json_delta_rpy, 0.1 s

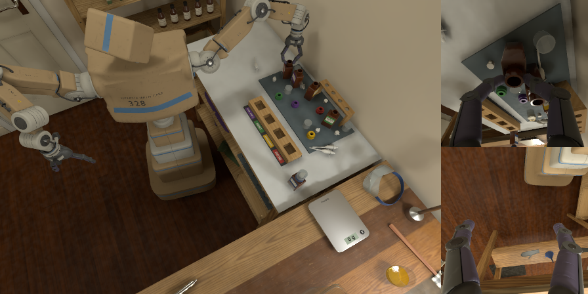R 301 -362 185, 0 0 -100, 0 100 0, 126, tips 0 -74 146, 0 74 147. L -60 746 122, 24 -6 -97, 25 97 0, 27, tips 0 22 146, 0 -22 147. Base. Camera 823 144 1145, -42 10 -90, 25 97 -1

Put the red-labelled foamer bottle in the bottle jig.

{"left": {"position": {"x": -1.1, "y": 0.2, "z": 6.7}, "grip": 0.09, "thumb": {"thumb_x": 0.0, "thumb_y": -2.4, "thumb_z": -1.7}, "index": {"index_x": 0.0, "index_y": 4.4, "index_z": -2.2}}}
